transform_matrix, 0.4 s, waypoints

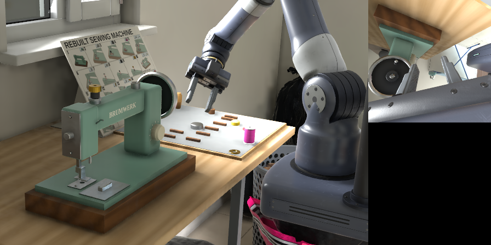R 418 -49 151, -12 79 -61, -78 -45 -43, 46. Base. Camera -222 1313 558, 43 -85 -29, -89 -46 4
matrix: 0.610 -0.783 -0.124 0.418 -0.421 -0.452 0.786 -0.049 -0.672 -0.427 -0.606 0.151; gripper: 0.046
base: 0.000 0.000 0.000

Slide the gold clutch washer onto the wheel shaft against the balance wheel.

matrix: 0.766 -0.634 -0.107 0.369 -0.547 -0.730 0.409 -0.086 -0.337 -0.255 -0.906 0.111
base: 0.000 0.000 -0.001
